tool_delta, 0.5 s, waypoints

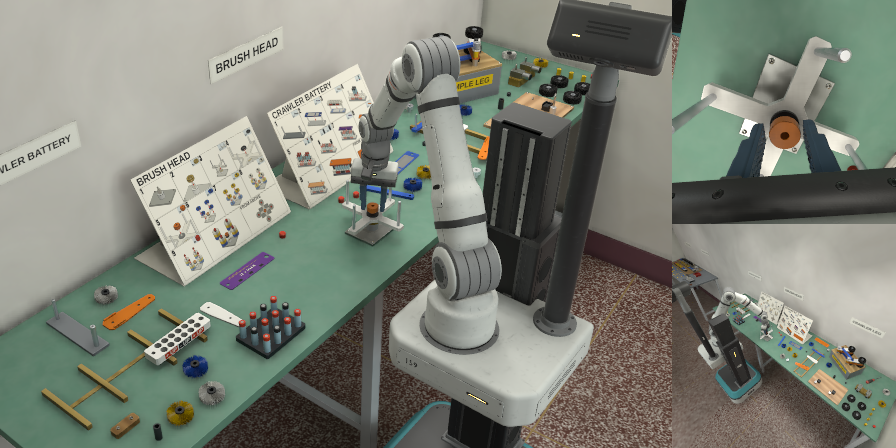R 94 1161 1721, -1 100 0, -98 -1 17, 37. Base. Camera 1239, 0 58 82, 100 0 0

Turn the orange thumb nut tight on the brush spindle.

R500500500500500500487 B500500500
